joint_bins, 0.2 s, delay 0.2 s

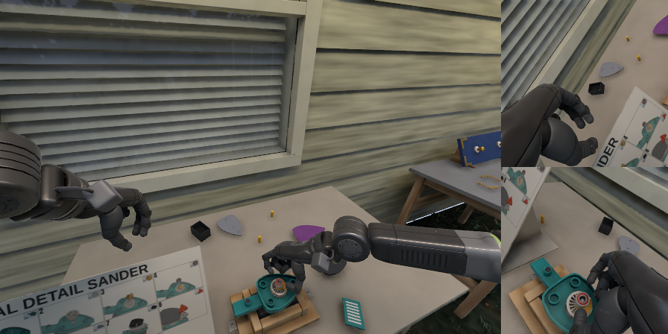R joints 94 51 -107 114 92 -33 19, 408 -75 121, -22 25 -94, 68 73 3, 23, tips 16 20 106, 17 73 107, 6 43 74, -10 40 66, -22 40 59. L joints 108 67 -74 133 85 -88 56, 372 222 323, 0 0 -100, -98 18 0, 19, tips 15 -30 124, 24 -63 125, 7 -64 125, -10 -41 66, -21 -39 60. Torso joints 294. Base. Camera 104 0 613, 89 -1 -46, -1 -100 0

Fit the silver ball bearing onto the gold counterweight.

132 122 127 139 92 110 155 61 128 128 128 128 128 128 128 128 128 128 128 128 128 128 128 128 128 128 128 128 128 128 51 128 128 128 128 128 128 128 128 128 128 128 128 128 128 128 128 128 128 128
